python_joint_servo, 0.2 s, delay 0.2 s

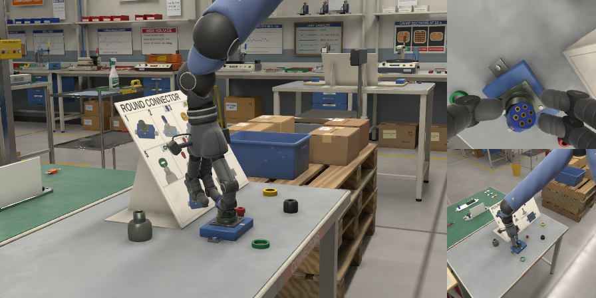R joints 130 -2 -141 101 -38 38 -142, 715 52 908, -11 -9 -99, 86 -51 -5, 39, tips 0 -31 159, 15 30 160, -15 30 160. Torso joints 596. Camera 80 1022 1246, 53 -83 -19, -84 -54 -2
arm.servo_j([2.265, -0.033, -2.455, 1.758, -0.668, 0.662, -2.481])
arm.gripper.move(0.039)
arm.move_thumb(0.000, -0.031, 0.159)
arm.move_index(0.015, 0.030, 0.160)
arm.move_middle(-0.015, 0.030, 0.160)
torso.move(0.596)

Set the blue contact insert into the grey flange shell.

arm.servo_j([2.251, -0.020, -2.436, 1.756, -0.700, 0.653, -2.496])
arm.gripper.move(0.027)
arm.move_thumb(0.000, -0.025, 0.159)
arm.move_index(0.015, 0.020, 0.160)
arm.move_middle(-0.015, 0.025, 0.160)
